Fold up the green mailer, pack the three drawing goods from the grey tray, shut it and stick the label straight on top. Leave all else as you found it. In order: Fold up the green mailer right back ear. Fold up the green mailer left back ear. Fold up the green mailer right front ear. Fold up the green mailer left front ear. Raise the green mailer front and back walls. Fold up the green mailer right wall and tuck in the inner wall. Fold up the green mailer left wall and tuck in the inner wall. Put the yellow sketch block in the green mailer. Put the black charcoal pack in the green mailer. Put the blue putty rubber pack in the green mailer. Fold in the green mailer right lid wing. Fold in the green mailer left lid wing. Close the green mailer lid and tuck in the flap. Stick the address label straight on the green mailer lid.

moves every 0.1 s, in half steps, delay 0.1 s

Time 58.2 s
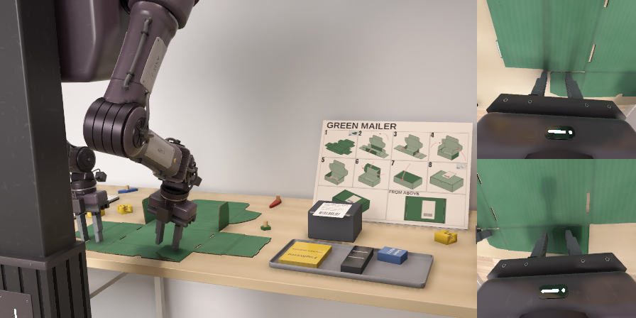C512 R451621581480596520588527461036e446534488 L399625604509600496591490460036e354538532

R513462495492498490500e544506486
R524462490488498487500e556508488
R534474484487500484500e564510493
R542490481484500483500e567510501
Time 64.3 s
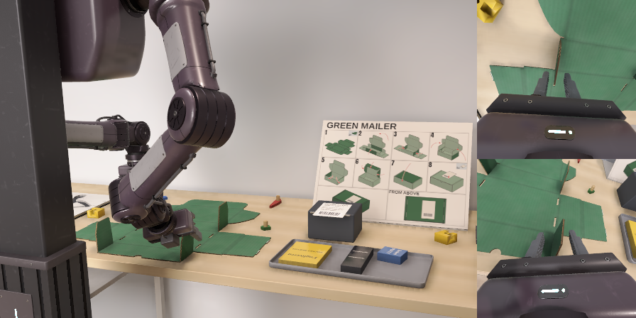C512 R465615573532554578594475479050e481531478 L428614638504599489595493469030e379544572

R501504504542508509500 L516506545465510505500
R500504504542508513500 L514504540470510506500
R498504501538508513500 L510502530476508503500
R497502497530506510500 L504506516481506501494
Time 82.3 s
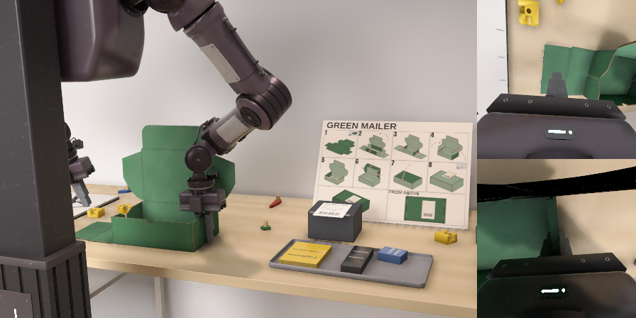C512 R475624596505600498593495464012e511530537 L387609631519598510593485468000e311514594

L468548506487508531500
L488550503487504516500
L497546499
L501536497
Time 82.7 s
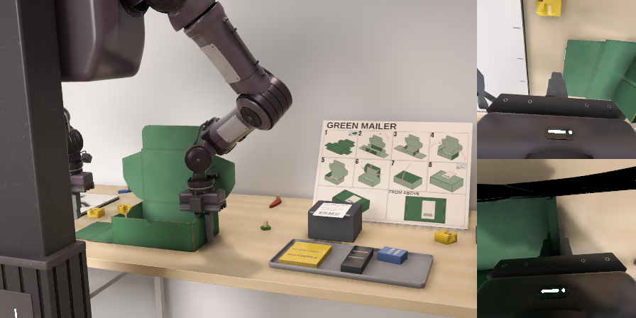C512 R475624596505600498593495464012e511530537 L381620633500600501593500463000e320521597

L501526497498500501500
L502518499
L508508499
L513502495
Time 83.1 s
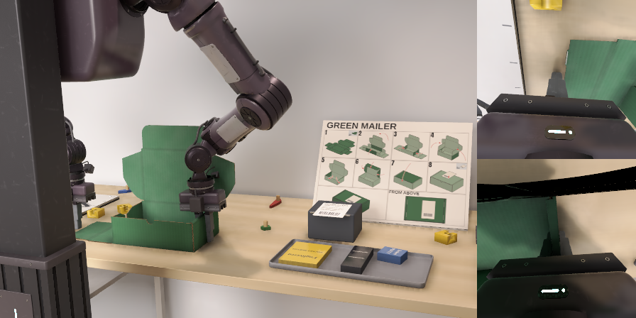C512 R475624596505600498593495464012e511530537 L381625633500600500593500463000e323523597

L517502493
L515500494
hold
hold
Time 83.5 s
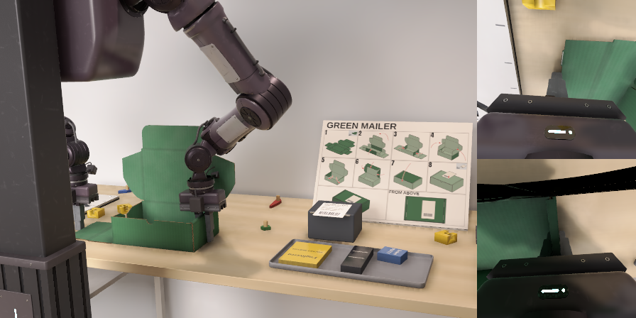C512 R475624596505600498593494464012e511530537 L383625632499600500593501464000e324524597

L511498496516500491500
L511496496531500485500
R500512496 L510494494534502482500
L510488494532502483500
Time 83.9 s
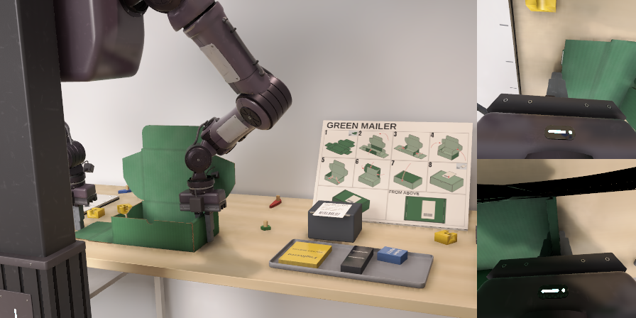C512 R475624596505600498593494464012e511530537 L383625632504599515593502464000e315519592

L514464492520500490500
L522442489e481474506
L533438486495502498500
L544444482489502500500
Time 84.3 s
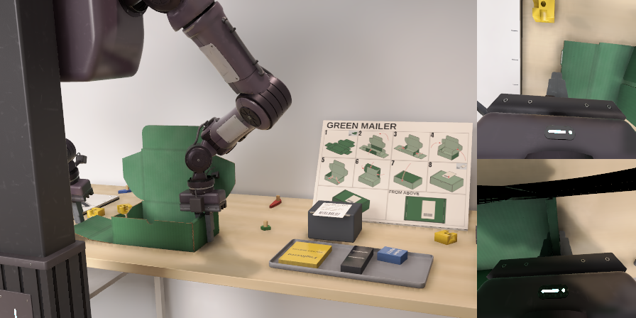C512 R475624596505600498593495464012e512530537 L384616631509596527593502464000e311514592

L548458480486500502500
L537474485484500504500
L489498504483500505500
L444522522483500505500
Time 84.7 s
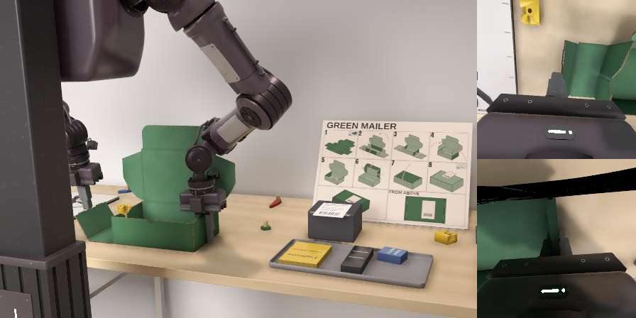C512 R475624596505600498593495464012e511530537 L391608628506599516593501464000e316519594

L445548520483500505500
L471566509485500506500
L496560502491500504500
L511538495
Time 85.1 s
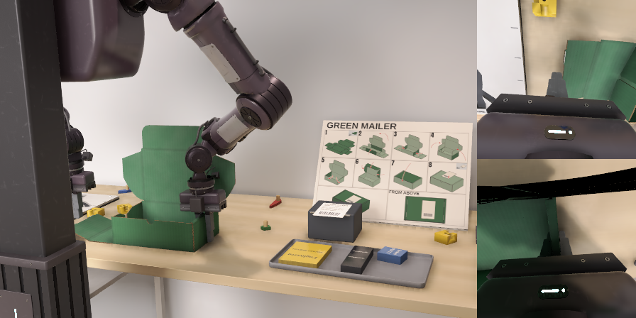C512 R475624596505600498593495464012e512530537 L382620632501600504593500464000e320522596

L521504489
L527472487
L536448483
L546434479499502498540
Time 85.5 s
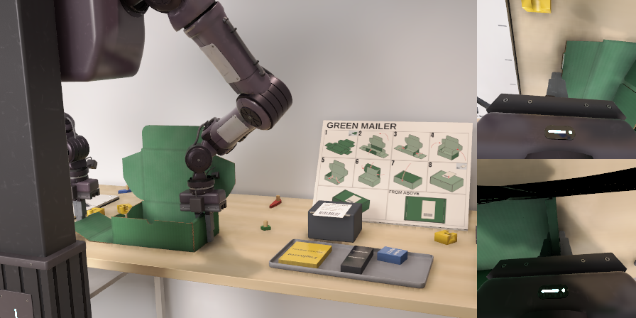C512 R475624596505600498593495464012e512530537 L386619631501600504593501464000e322523596

L556428478500502500540
L561428475500500500540e534506531
L571440473500500500540e544496551
L579456470499500498540e556494557
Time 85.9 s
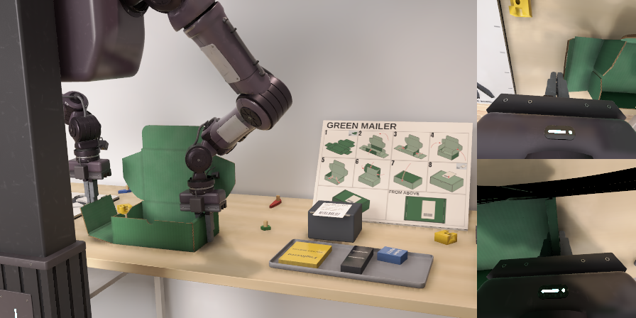C512 R475624596505600498593495464012e511530537 L398604626501600503593500464016e329524602

L589472464498500494540e560494553
L591486463496500491540e557492546
L559494474497500493533e535494527
L518498491
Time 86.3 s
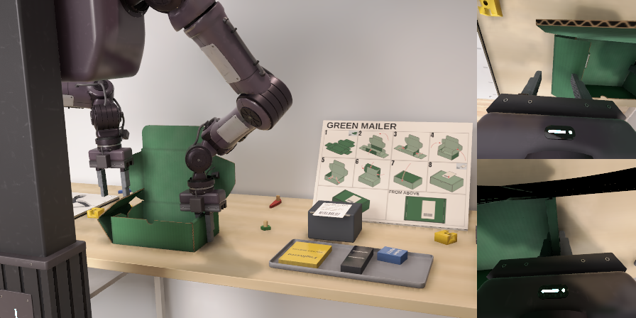C512 R475624596505600498593495464012e511530537 L417599619505600502593496463074e340522612

hold
L501502497499500498500
L516514491495500487500
L531526485491500478495
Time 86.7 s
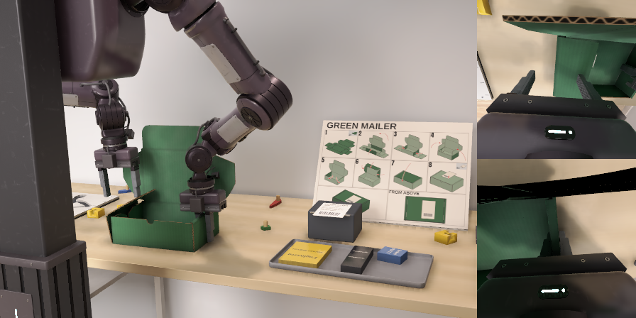C512 R475624596505600498593495464012e511530537 L418599618508600501593493464085e339523611

L527536487495500478500
L520544492501500482477
L513544495502500488500
L506542498501500497468
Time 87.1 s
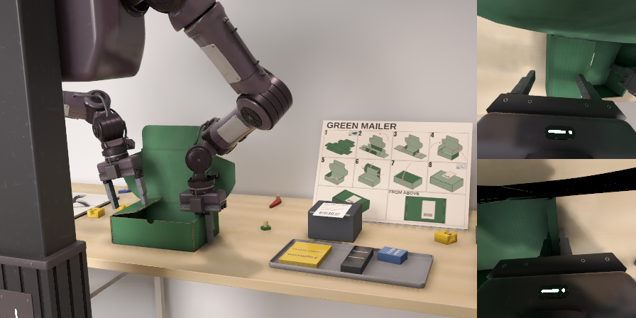C512 R475624596505600498593495464012e511530537 L424607616523597498591478464071e335525606

L500538500505500507500
L496534500506500515486
L494534500505500522500
L496536500502500525500
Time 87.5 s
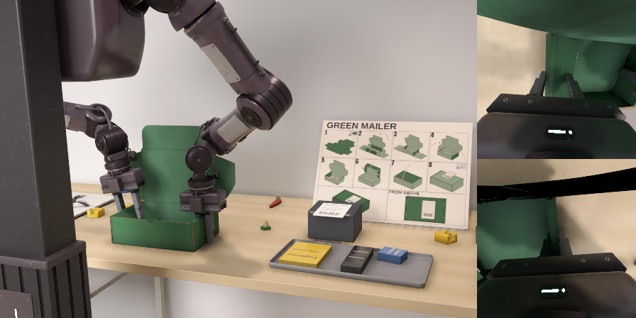C512 R475624596505600498593495464012e511530537 L424615616515599501592486464036e341528606

L498536501498500522500
L498528501499500518476
L494516500499500509500
L497508499497500499490
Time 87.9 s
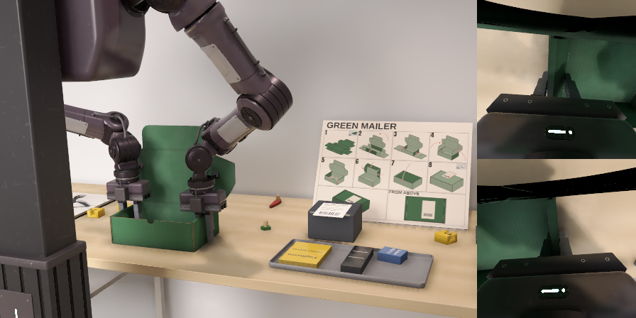C512 R475624596505600498593495464012e511530537 L423621616501600500593500464028e350530606

L494508500497502497490
L494508500499502498490
L494508500499500498490
L494506500499500498500
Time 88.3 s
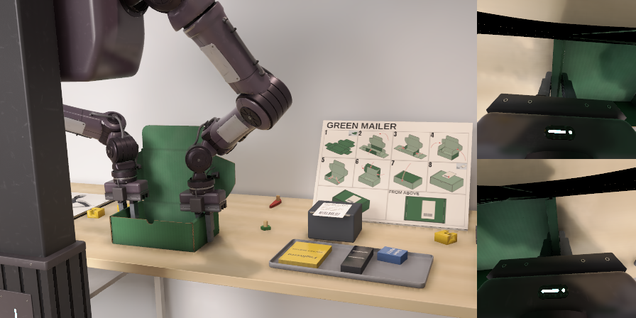C512 R475624596505600498593495464012e511530537 L422621617504600499593496464020e347530606

L496506500499500498491
L499506498500500500493
L499506498500500500494
L501506497499500498494
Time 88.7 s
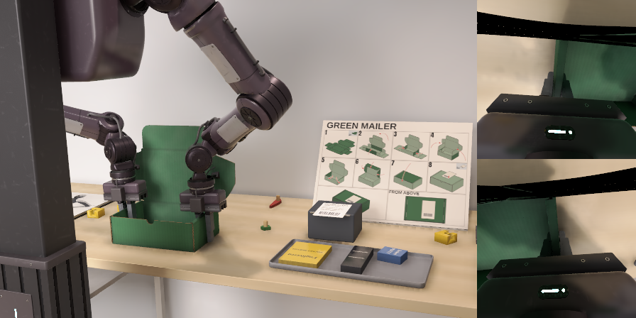C512 R475624596505600498593495464012e511530537 L421621617504600499593496464011e346529606

L501506497499500498495
hold
hold
hold
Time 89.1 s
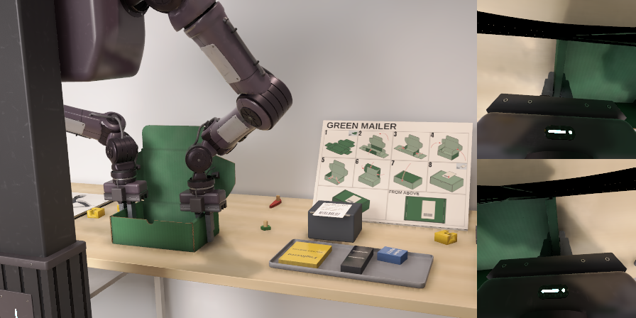C512 R475624596505600498593495464012e511530537 L421621617502600499593498464010e347530606

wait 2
L500506496500500500506
L499508496502500506500
L497508497504500509500
L495512498504502511500
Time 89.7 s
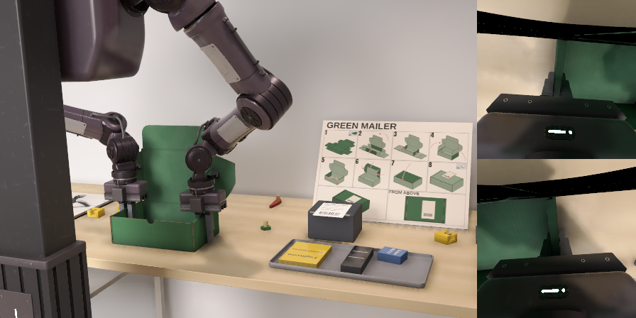C512 R475624596505600498593495464012e511530537 L421621617500600500593500464010e349530606

L495516498504502511500
L497522497504500511500e526504505
L495526498
L495530498503500512506
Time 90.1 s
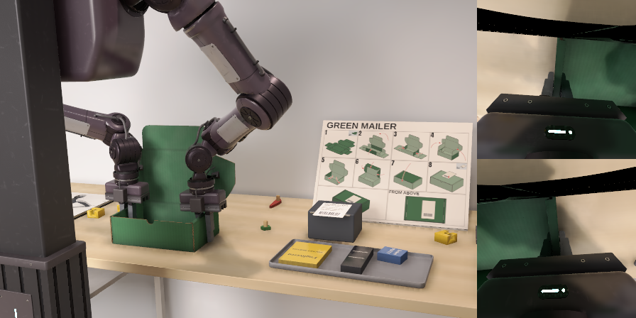C512 R475624596505600498593495464012e511530537 L421622618497600502593504464011e351530607

L495528498
L495524498502500510506
hold
hold
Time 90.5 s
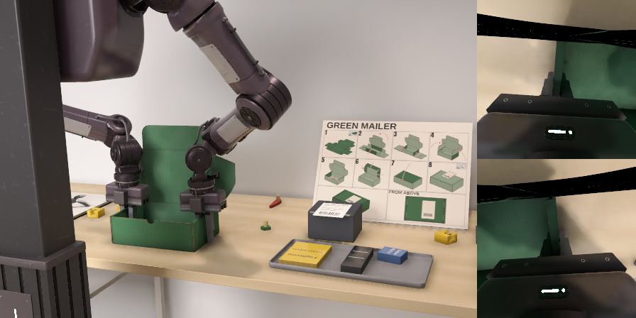C512 R475624596505600498593495464012e511530537 L420624618496600502593505464012e352530607

L497516497503502507506
hold
L496512495501500508500
hold
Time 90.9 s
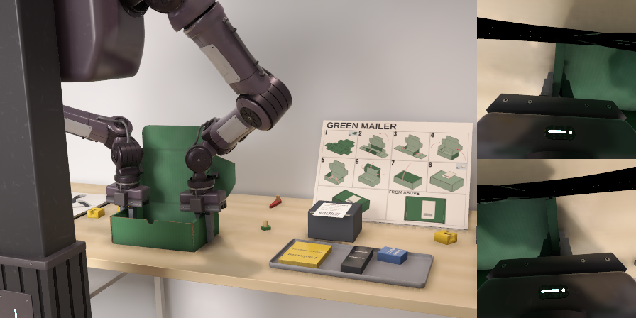C512 R475624596505600498593495464012e511530537 L420624618495600503593506464012e352530607

hold
R500512496497500493519 L496512495500500506518
hold
L506512493
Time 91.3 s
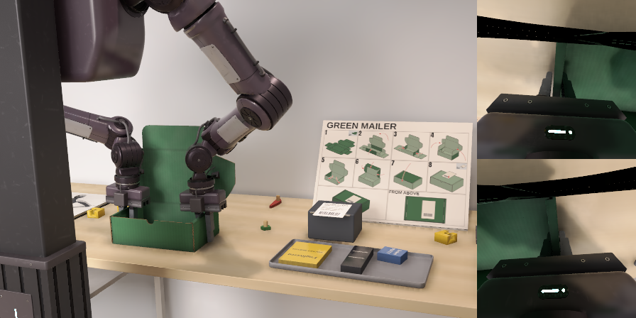C512 R475624596505600498593495464012e511530537 L419624618493600503593508464028e352530607

hold
hold
hold
R486508502 L510506492499500498500
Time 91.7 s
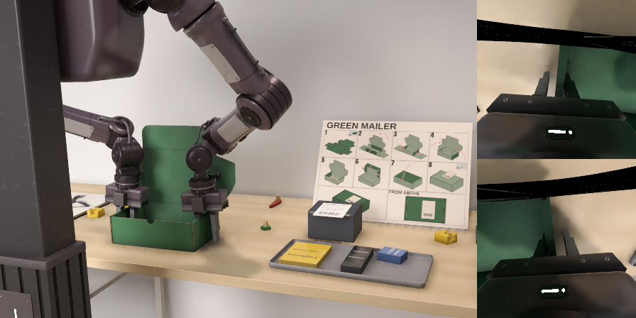C512 R477624596508600497593491464028e511530538 L419624618491600504593510464028e353531607

R486482502e500498506 L511480491500500494500
R486450502e504494505 L511446491502500488500
R497424499e512486508 L499420496506502489500
R497412497e526468528 L492410497506502489500
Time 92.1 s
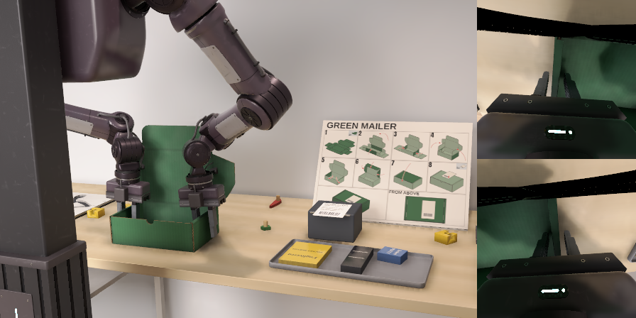C512 R475617596508600497593491464031e513529539 L421616618496600505593505464030e348529607

R508414488503502501540e554440537 L478410500508506493515e463462530
R529424471507506501540e577424503 L452408509510512498500e453430556
R554444452513508499540e577430451 L438412518510524498500e437408558
R577470439516504498540 L446422522501542493500e423398544
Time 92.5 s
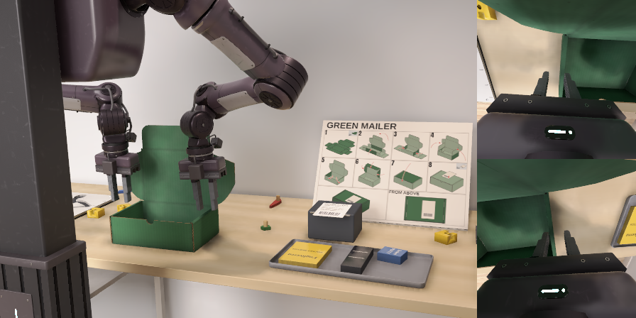C512 R479599592508600502592493461031e527515537 L413596619502599512590503457044e337516616

R589490432517496493540 L458432524493554488500e421410517
R597500437516490487540 L467440526488558486500e428430497
R600508442513486484540 L474446528487560484500
R600512444510486483538 L479450532489560483500
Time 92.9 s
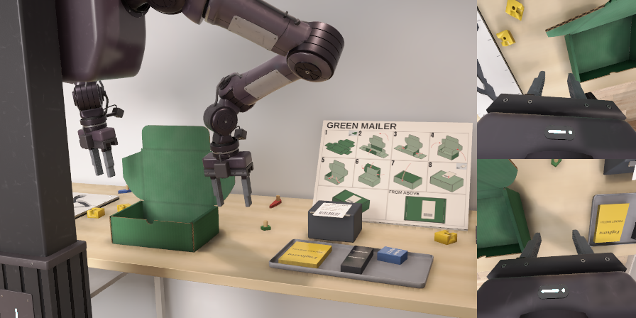C512 R499598578515598514593491464071e538499513 L405582625515599503565493425045e320499617

R599514447505492491500 L485454532493560481500
R597518448496500506500 L497460529500558478500
R590524451487508516500 L510466526509554475500
R576528459481514523500 L525472524518550469500
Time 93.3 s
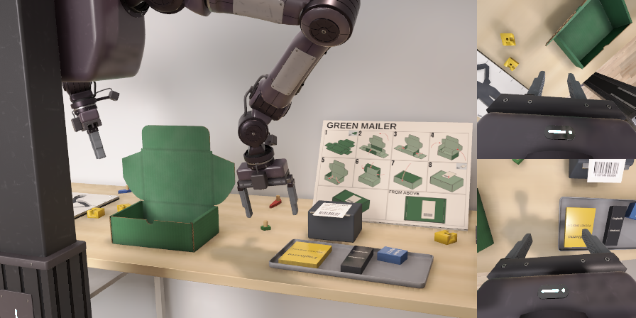C512 R522601567516598514594490467108e540486502 L403572631528595491524484404045e314492614

R557524466481516523500 L531478522523548465500
R540514475486514519500 L532482521523546465500
R524508484490508513500 L531482522521544466500
L526482517520538468500
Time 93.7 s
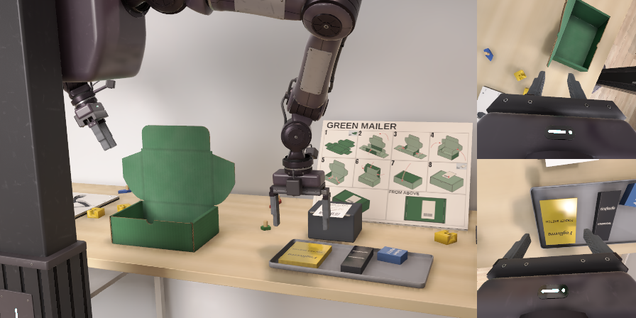C512 R534606560501600502591500458108e540487504 L410567637549587491485498401045e311490612

R501500497498502501500 L520486513516530474500
L515490509512522482500
L509494507508514488500
R497500499
